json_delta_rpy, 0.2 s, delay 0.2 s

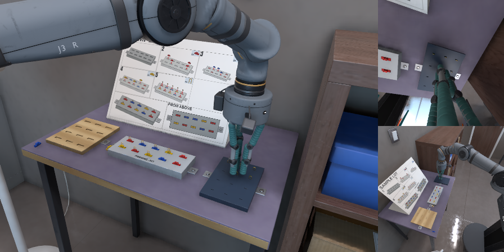R 655 -303 34, 0 0 -100, 87 -50 0, 12. Base. Camera 84 -426 441, 81 36 -46, 43 -90 4

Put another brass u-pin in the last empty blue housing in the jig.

{"arm": {"position": {"x": 0.0, "y": 0.3, "z": -1.9}}}
